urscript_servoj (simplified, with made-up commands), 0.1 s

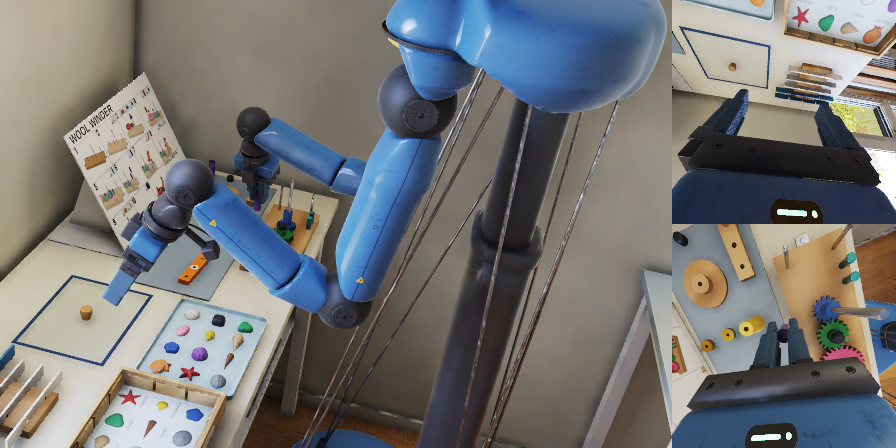R joints 9 1 103 -20 -104 -94, 423 -347 101, -6 -33 -94, -98 17 0, 16. L joints 13 2 129 6 -106 -10, 482 285 248, 43 0 -90, 0 100 0, 94. Torso joints 706. Base. Camera 31 1371 1071, 10 -86 -50, -97 -20 15
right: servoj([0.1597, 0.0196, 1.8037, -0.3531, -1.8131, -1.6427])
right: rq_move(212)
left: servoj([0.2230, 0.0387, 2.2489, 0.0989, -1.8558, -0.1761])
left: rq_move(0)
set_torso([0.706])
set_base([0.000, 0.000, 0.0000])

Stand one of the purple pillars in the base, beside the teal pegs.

right: servoj([0.2782, -0.0205, 1.9060, -0.3610, -1.8321, -1.7773])
right: rq_move(255)
set_base([0.000, 0.000, 0.0002])
